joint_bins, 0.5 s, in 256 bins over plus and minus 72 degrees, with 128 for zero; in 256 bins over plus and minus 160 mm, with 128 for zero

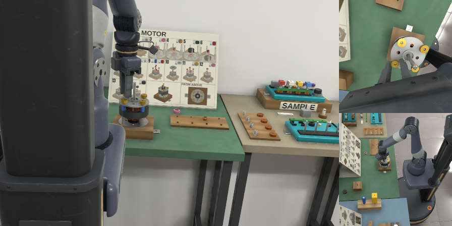R joints 18 24 116 0 40 44, 361 -94 121, 0 0 -100, -88 -48 0, 25. Torso joints 521. Base. Camera -681 -148 491, 92 -8 -38, -6 -100 7

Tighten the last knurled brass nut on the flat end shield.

128 128 127 128 129 28 59 128 128 128 128
